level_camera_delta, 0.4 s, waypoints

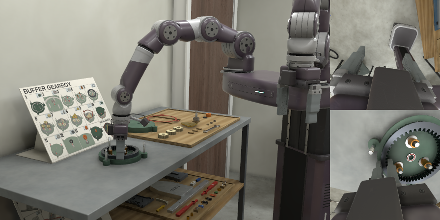R -158 451 1362, -4 100 2, -7 -2 100, 15. L 342 209 984, 0 100 0, -42 0 91, 94. Base. Camera 483, 0 20 98, 100 -1 0

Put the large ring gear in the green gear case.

R500498502501500500486 L501500500500500500500 B500500500
